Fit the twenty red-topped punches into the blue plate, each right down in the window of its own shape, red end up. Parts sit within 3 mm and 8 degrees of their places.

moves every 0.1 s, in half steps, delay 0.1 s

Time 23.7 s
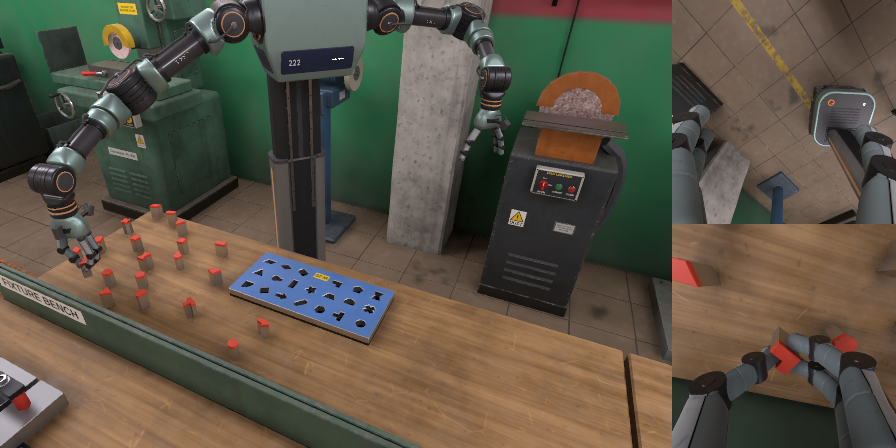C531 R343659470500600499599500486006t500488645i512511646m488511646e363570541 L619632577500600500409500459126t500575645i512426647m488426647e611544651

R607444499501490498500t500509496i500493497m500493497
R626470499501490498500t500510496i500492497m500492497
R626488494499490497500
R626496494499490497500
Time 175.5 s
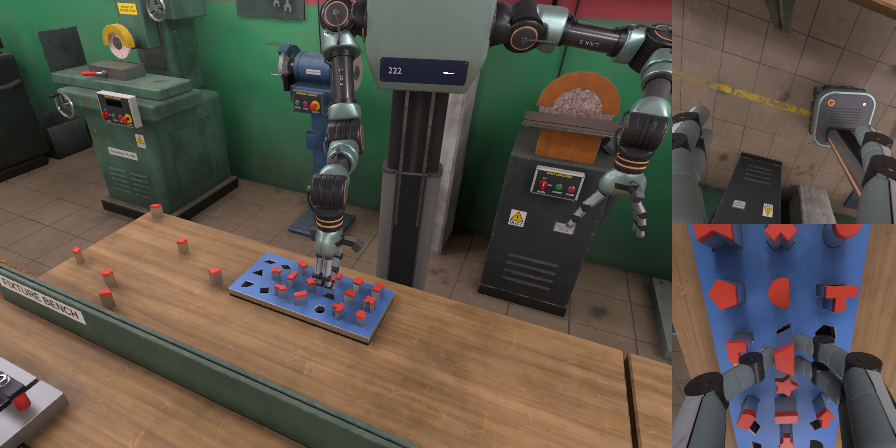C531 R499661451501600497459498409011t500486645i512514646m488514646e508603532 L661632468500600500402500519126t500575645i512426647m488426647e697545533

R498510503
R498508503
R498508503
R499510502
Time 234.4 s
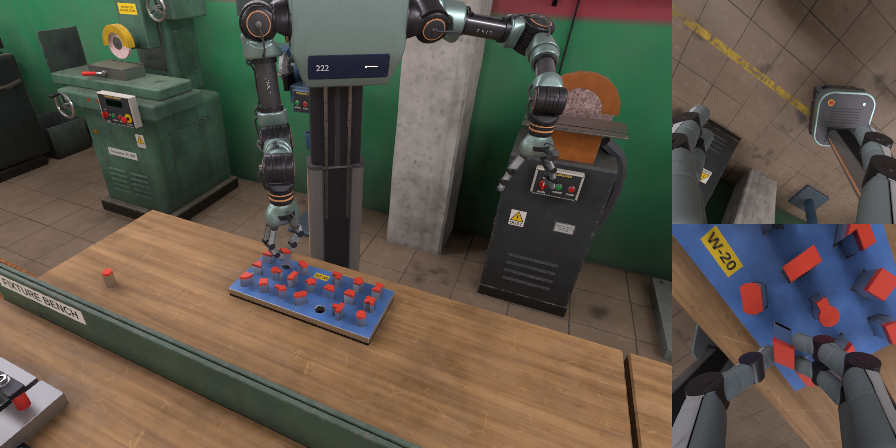C531 R468661480500600499418499443012t500485645i512515647m488514646e456615558 L634632521500600500401500484126t500575645i512426647m488426647e645546595

hold
hold
R497498501
R496498500
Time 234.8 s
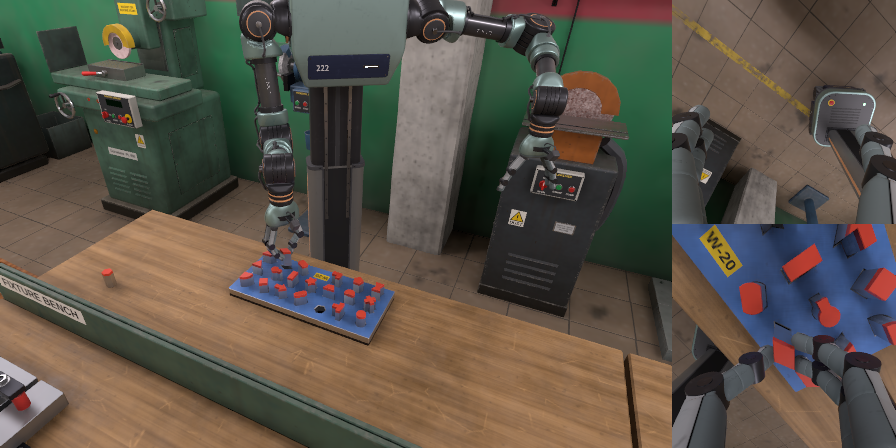C531 R468661480500600499418499443012t500485645i512515647m488514646e456615559 L635632521500600500401500484126t500575645i512426647m488426647e645546595

hold
hold
R497498501
hold
hold
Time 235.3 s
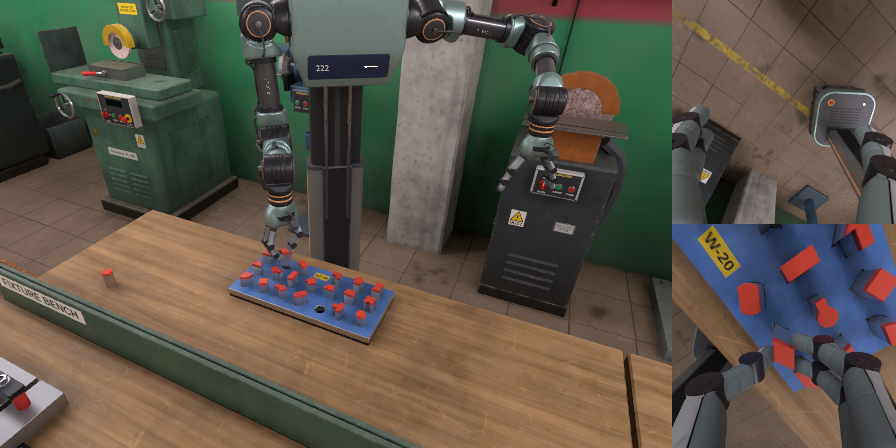C531 R468661480500600499418499443012t500485645i512515647m488514646e456615558 L634632521500600500401500484126t500575645i512426647m488426647e645546595

R498502503
R499504506500498500500
R500506507
R500506507
R500508504499500502500
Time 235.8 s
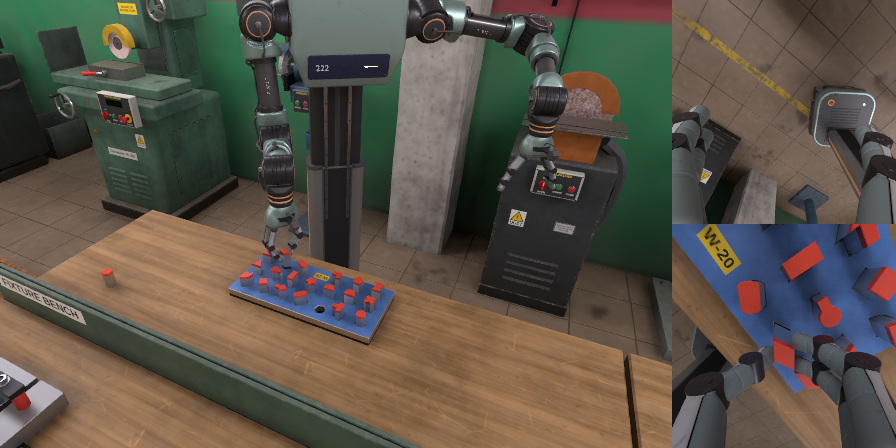C531 R468662480500600499418499443012t500485645i512515647m488514646e456615559 L634632521500600500401500484126t500575645i512426647m488426647e645546595

R498508503
R497510501
R496514502
R496516502
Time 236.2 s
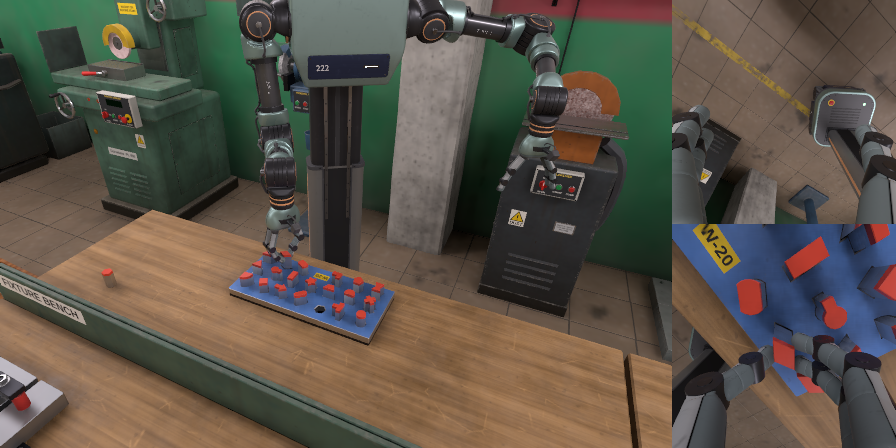C531 R468664481499600499418498443012t500485645i512515647m488514646e456615560 L634632521500600500401500484126t500575645i512426647m488426647e645546595

R498514503
R499510502
R499506502
R497502501
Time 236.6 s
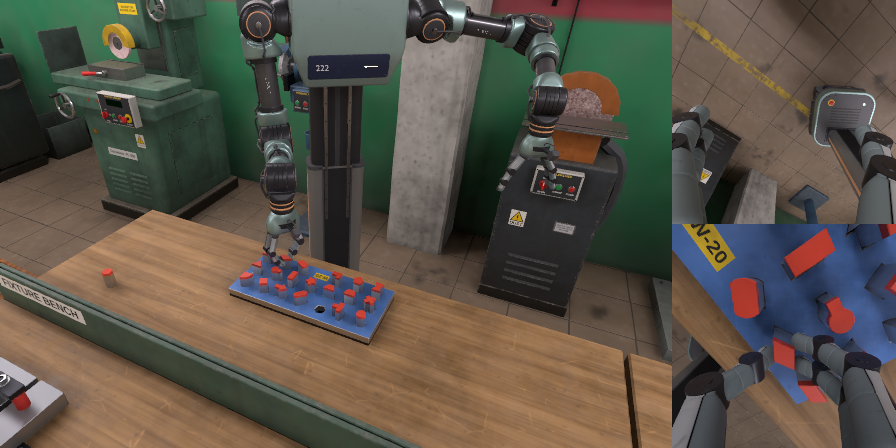C531 R468667481499600499418498443012t500485645i512515647m488514646e456615560 L634632521500600500401500484126t500575645i512426647m488426647e645546595

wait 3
Rt500505498i500495498m500496498
Rt500501500i500499500m500499500
Rt500498500i500502500m500502500
Rt500497500i500503500m500503500
Rt500497500i500503500m500503500
hold
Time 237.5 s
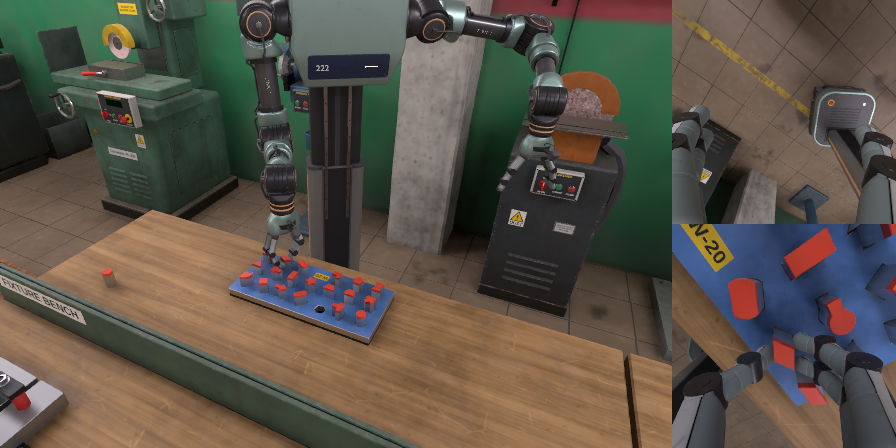C531 R468667481499600499418498443017t500483646i512517647m488517646e456615560 L634632521500600500401500484126t500575645i512426647m488426647e645546595

hold
Rt500499500
R499490502
R499474502
R493460500t500496500i500504500m500504500
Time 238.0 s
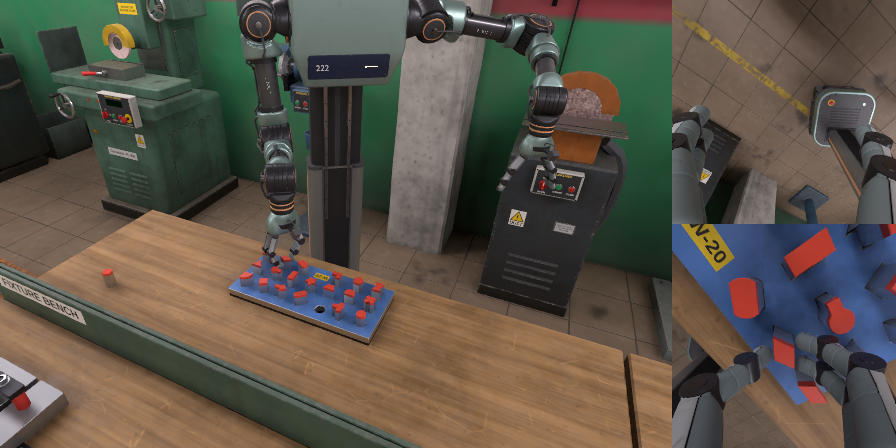C531 R468665481499600499418498443020t500481646i512518647m488518647e456615560 L634632521500600500401500484126t500575645i512426647m488426647e645546595

R484448499500502500500
R457456497500508500500
R423476492501516498500
R390494488501522498500
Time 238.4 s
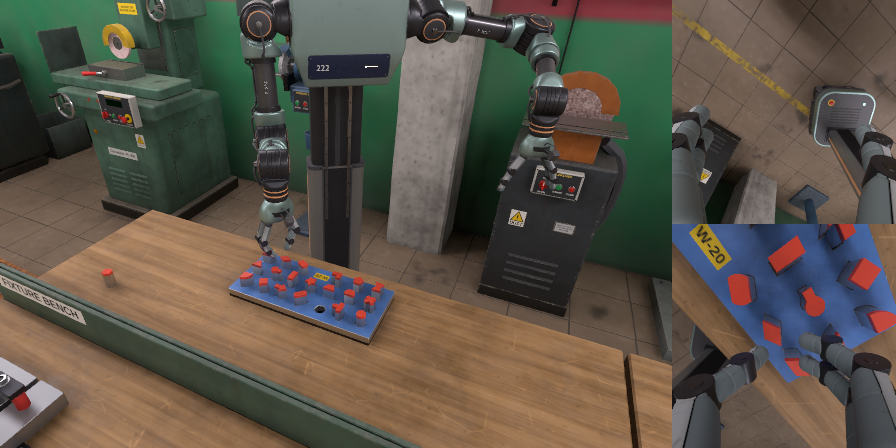C531 R461658480499600499415498447028t500477646i512522647m488522647e447615558 L635632521500600500401500484126t500575645i512426647m488426647e645546595

R368498485501526498500
R362500487500528500500
R360500486500528500500
R363498485500528500500
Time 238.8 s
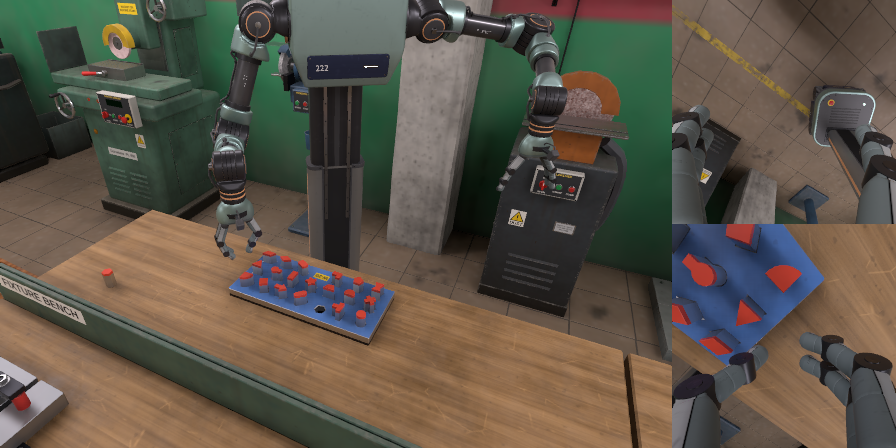C531 R433658476499600499407499464028t500477646i512522647m488522647e417608554 L634632521500600500401500484126t500575645i512426647m488426647e645546595

R363496485500528500500
R365498486500526500500
R363500485500526500500
R359498485498528499500
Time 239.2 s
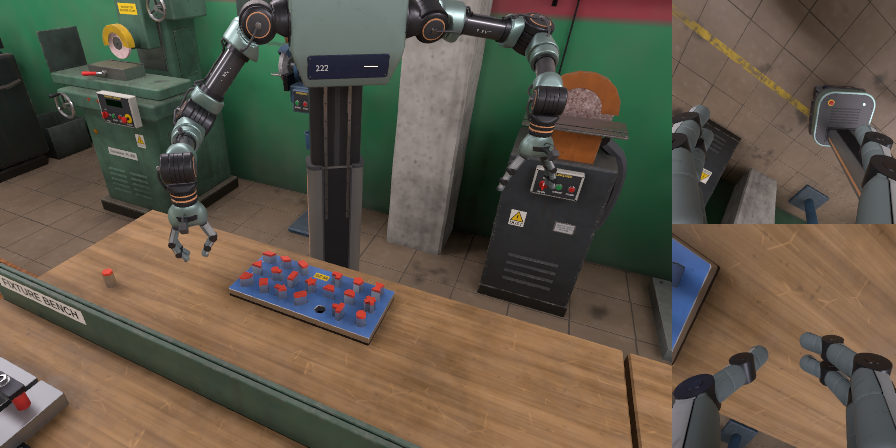C531 R405658473499600500401499483028t500477646i512522647m488522647e396594552 L634632521500600500401500484126t500575645i512426647m488426647e645546595

R363498485498528499500
R365498486500526500500
R363498485500528500500
R372498486500526500500
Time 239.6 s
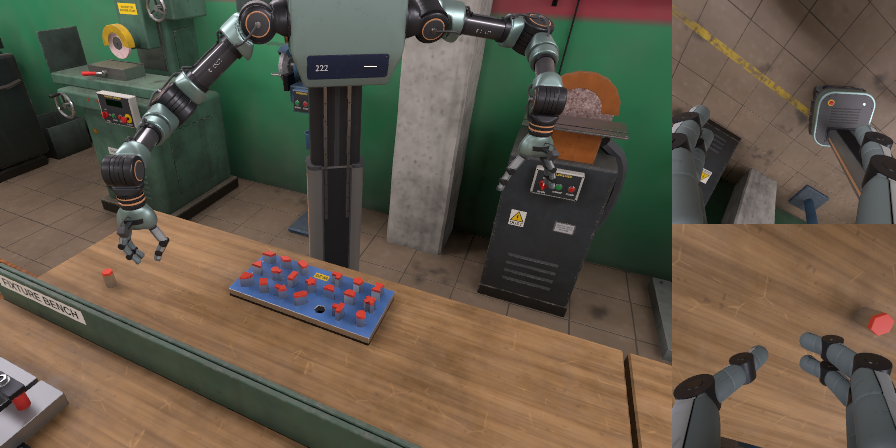C531 R380658470500600500400500500028t500477646i512522647m488522647e389585548 L634632521500600500401500484126t500575645i512426647m488426647e645546595

R378498487499524502500
R408504492499518502500
R441510496499512502500
R477512500
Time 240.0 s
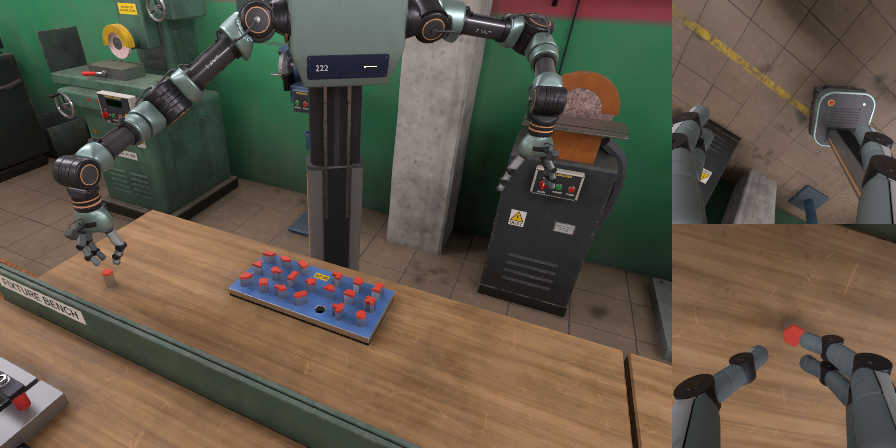C531 R357659467501600500401501517028t500477646i512522647m488522647e390581537 L634632521500600500401500484126t500575645i512426647m488426647e645546595

R494506501
hold
hold
hold
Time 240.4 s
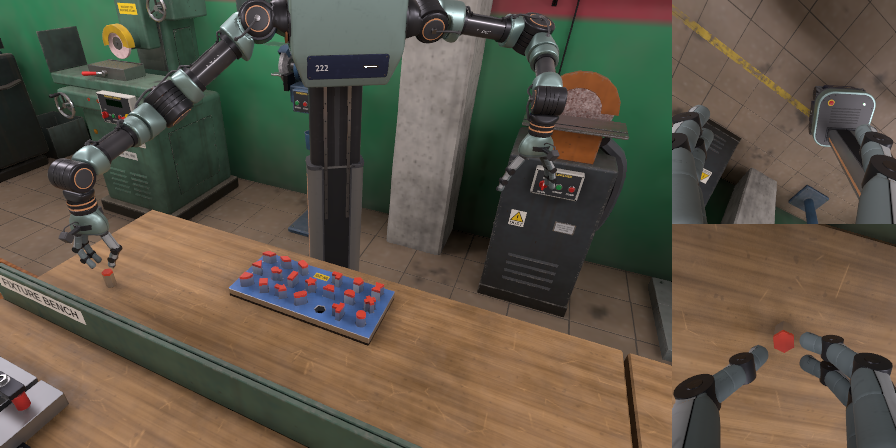C531 R356660467500600500401500517028t500477646i512522647m488522647e390581536 L634632521500600500401500484126t500575645i512426647m488426647e645546595

hold
R502500504
hold
hold
hold
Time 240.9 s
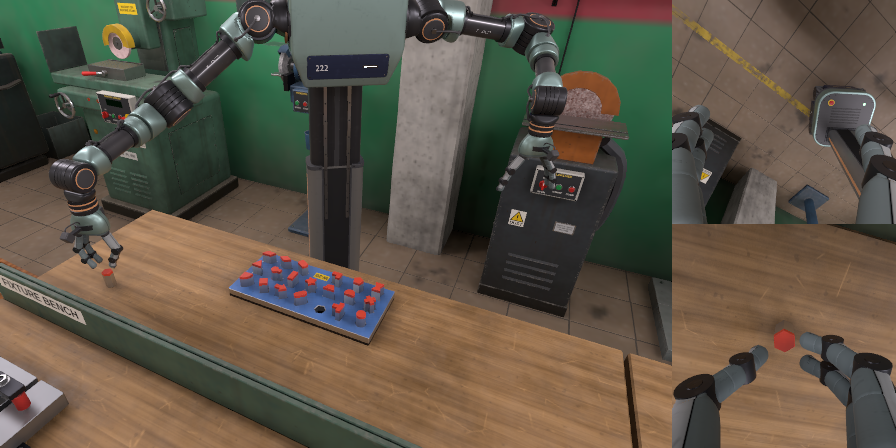C531 R356660467500600500401500517028t500477646i512522647m488522647e390581536 L634632521500600500401500484126t500575645i512426647m488426647e645546595

R502504501
R502516501503502499500
R502532501
R502542501t500505500i500495500m500496500
R502538501t500506500i500494500m500495500
